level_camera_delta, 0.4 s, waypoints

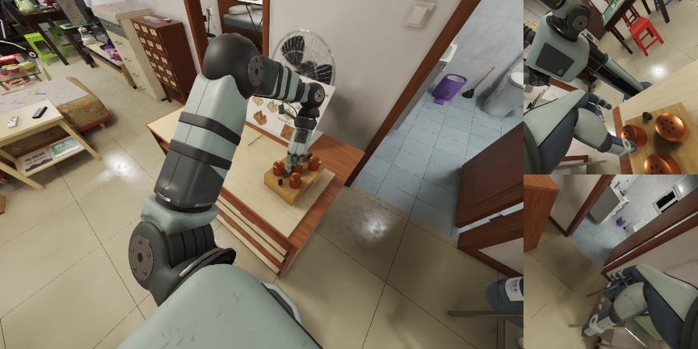R 535 330 -174, 1 100 0, 71 -1 70, 81, tips 13 -10 103, 18 89 104, 3 90 105, -11 90 102. L 98 427 384, 1 100 1, 32 -1 95, 45, tips 13 0 104, 12 -78 106, 5 -37 61, -8 -34 55. Base. Head 43 52. Camera 617, 0 79 62, 100 0 0

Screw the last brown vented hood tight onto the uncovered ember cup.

R499500501 L456468519500500500499t500500500i500500500m500500501r500500501 B500500500
